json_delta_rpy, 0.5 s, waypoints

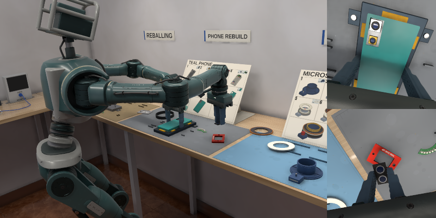R 567 -245 909, 0 1 -100, -14 99 1, 23. L 456 -15 849, 0 1 -100, 36 -93 -1, 77. Base. Camera -76 -1322 1380, 33 89 -31, 93 -37 -8

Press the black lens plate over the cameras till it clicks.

{"right": {"position": {"x": -3.5, "y": 14.7, "z": 0.4}, "rotation": {"roll": 0.0, "pitch": 0.0, "yaw": 0.3}, "grip": 0.00}, "left": {"position": {"x": -0.3, "y": 0.6, "z": 13.3}, "rotation": {"roll": 0.3, "pitch": 0.0, "yaw": 0.0}, "grip": 0.77}}
